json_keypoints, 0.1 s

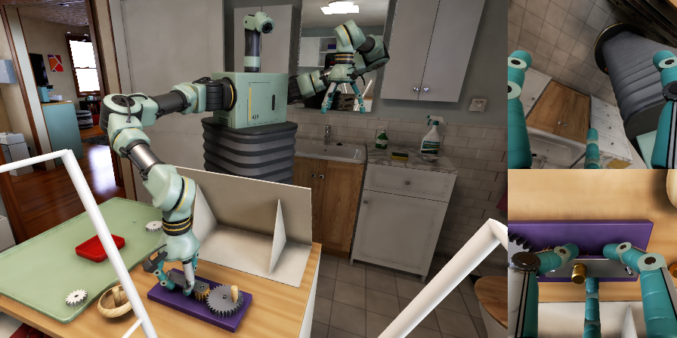R 436 -530 45, 0 0 -100, -100 2 0, 38, tips 0 -27 146, 21 11 147, -27 15 147. L 359 134 405, 0 0 -100, 0 -100 0, 142, tips 0 82 147, 71 -41 147, -71 -41 147. Base. Camera 942 -725 526, -73 59 -34, 62 78 2
{"right": {"points": [436.1, -529.4, 165.2, 465.3, -530.3, 45.2, 406.9, -528.9, 45.2], "thumb": [0.0, -27.2, 146.4], "index": [21.2, 11.1, 147.0], "middle": [-26.5, 15.1, 146.6]}, "left": {"points": [359.2, 133.7, 525.5, 359.0, 52.9, 405.3, 359.0, 215.0, 405.6], "thumb": [0.0, 82.0, 146.6], "index": [71.1, -41.0, 146.5], "middle": [-71.1, -41.0, 146.5]}, "base": [0.0, 0.0, 0.000]}

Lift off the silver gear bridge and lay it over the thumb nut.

{"right": {"points": [436.3, -529.4, 165.7, 456.5, -530.0, 45.7, 416.0, -529.0, 45.7], "thumb": [0.0, -23.0, 145.4], "index": [15.6, 8.6, 144.3], "middle": [-18.1, 10.6, 144.8]}, "left": {"points": [359.3, 133.9, 525.4, 359.1, 53.0, 405.3, 359.1, 215.1, 405.5]}}
